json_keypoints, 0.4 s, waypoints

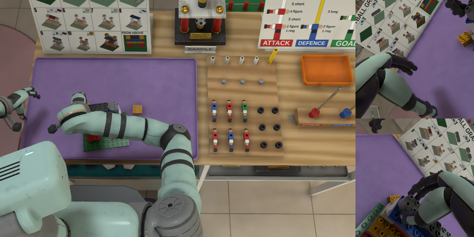R 427 77 915, 2 1 -100, 98 17 2, 30, tips 13 18 104, 21 60 105, 4 61 105. L 431 250 922, 1 -1 -100, -96 29 -1, 72, tips 13 3 105, 20 -81 106, 6 -81 105. Base. Camera 19 -237 1949, 35 0 -94, 1 -100 0
{"right": {"points": [424.2, 75.6, 1035.3, 402.0, 73.1, 914.8, 451.4, 81.7, 916.0], "thumb": [12.7, 17.9, 104.1], "index": [20.8, 60.2, 105.1], "middle": [4.2, 61.0, 105.3]}, "left": {"points": [430.5, 250.6, 1042.5, 387.5, 263.2, 922.1, 475.3, 236.6, 922.8], "thumb": [12.8, 3.3, 104.5], "index": [20.5, -80.9, 105.5], "middle": [5.7, -81.3, 105.5]}, "base": [0.0, 0.0, 0.000]}

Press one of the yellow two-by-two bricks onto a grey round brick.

{"right": {"points": [424.2, 75.7, 1053.8, 397.5, 72.4, 933.1, 456.1, 82.7, 934.6], "thumb": [12.7, 12.5, 104.1], "index": [19.8, 65.0, 105.1], "middle": [5.2, 64.8, 105.3]}, "left": {"points": [430.4, 250.5, 1042.4, 387.4, 263.2, 922.0, 475.2, 236.6, 922.8], "thumb": [12.8, 3.2, 104.5], "index": [20.5, -81.1, 105.5], "middle": [5.7, -81.2, 105.4]}, "base": [0.1, -0.1, 0.000]}
